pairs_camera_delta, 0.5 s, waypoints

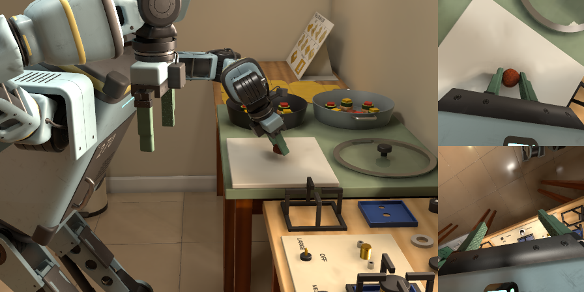R -100 -25 938, 0 93 36, 19 -36 91, 110. L 172 5 1590, 44 74 50, 39 34 -85, 34. Base. Camera 629, 0 -93 -36

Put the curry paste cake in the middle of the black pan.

R: position x=+0 y=+0 z=+0 | L: position x=+2 y=-2 z=+0 rotation rx=-8.8 ry=-7.3 rz=+18.5 grip=-2 | base forward=+0 left=+0 turn_left=+0.0
